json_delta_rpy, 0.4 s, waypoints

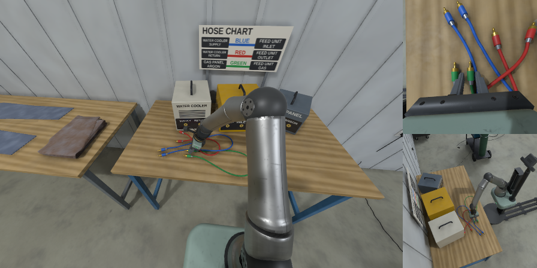R 512 274 865, 0 42 -91, 100 0 0, 25. Camera 13 158 1516, 70 7 -71, 10 -99 0

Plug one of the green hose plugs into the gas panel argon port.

{"arm": {"position": {"x": -0.2, "y": 2.0, "z": -4.0}, "rotation": {"roll": 0.0, "pitch": -0.1, "yaw": 0.0}, "grip": 0.00}}
